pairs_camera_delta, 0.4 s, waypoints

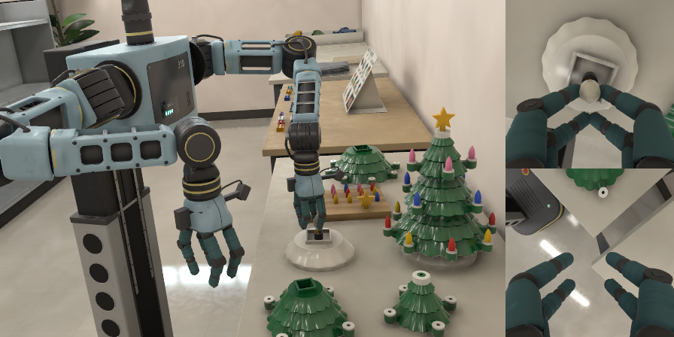R -67 166 857, 9 94 33, 66 20 -73, 36, tips 19 -26 131, 19 26 131, -19 26 131, -19 -26 131. L 140 133 1256, 9 94 34, 19 32 -93, 16, tips 19 16 130, 19 -16 131, -19 -6 127, -19 6 127. Base. Camera 1406, -9 -94 -33

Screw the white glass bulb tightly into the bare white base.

R: position x=+0 y=+0 z=+0 grip=+1 thumb thumb_x=+0 thumb_y=+0 thumb_z=+0 index index_x=+0 index_y=+0 index_z=+0 middle middle_x=+0 middle_y=+0 middle_z=+0 ring ring_x=+0 ring_y=+0 ring_z=+0 | L: position x=+8 y=-6 z=+16 rotation rx=+5.3 ry=+56.9 rz=+20.4 grip=-15 thumb thumb_x=+0 thumb_y=-11 thumb_z=-4 index index_x=+0 index_y=+19 index_z=-9 middle middle_x=+0 middle_y=+7 middle_z=-4 ring ring_x=+0 ring_y=-8 ring_z=-4 | base forward=+0 left=+0 turn_left=+0.0
